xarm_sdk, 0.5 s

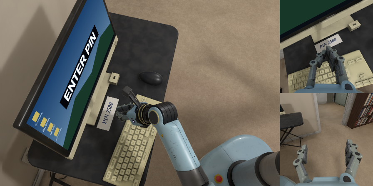R 458 -417 159, 86 35 -38, 39 -92 2, 104. L 489 486 87, 56 35 -76, 31 -93 -20, 0. Camera 198 608 922, 35 -25 -90, -52 -86 3
right.set_servo_cartesian([457.6, -417.4, 159.2, 177.4, -67.7, 25.1])
right.set_gripper_position(850)
left.set_servo_cartesian([488.9, 485.7, 86.5, -165.1, -38.6, 8.9])
left.set_gripper_position(0)

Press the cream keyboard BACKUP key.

right.set_servo_cartesian([457.6, -417.5, 159.2, 177.3, -67.6, 25.1])
left.set_servo_cartesian([407.2, 554.2, 68.7, -167.0, -32.0, 16.3])
